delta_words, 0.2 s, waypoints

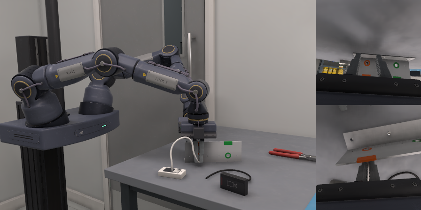R 124 334 987, 0 100 0, 100 0 -8, 4. L 127 329 1106, 0 68 -73, 100 0 0, 34. Camera 1158, 0 15 99, 100 3 0

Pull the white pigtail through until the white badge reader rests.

R right 1 up 2 away 7 tipaway 2 close 4 L right 0
